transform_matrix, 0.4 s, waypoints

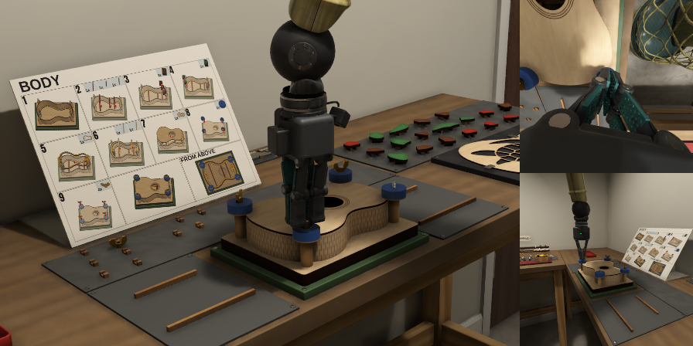R 524 22 997, 0 1 -100, -87 49 0, 3. Base. Camera -67 938 1437, 56 -76 -33, -81 -58 -4
matrix: -0.494 -0.869 0.001 0.524 -0.869 0.494 0.010 0.022 -0.009 0.004 -1.000 0.997; gripper: 0.003
base: 0.000 0.000 0.000

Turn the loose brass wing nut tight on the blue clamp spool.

matrix: -0.499 -0.866 0.000 0.524 -0.866 0.499 0.010 0.022 -0.009 0.005 -1.000 0.997; gripper: 0.017
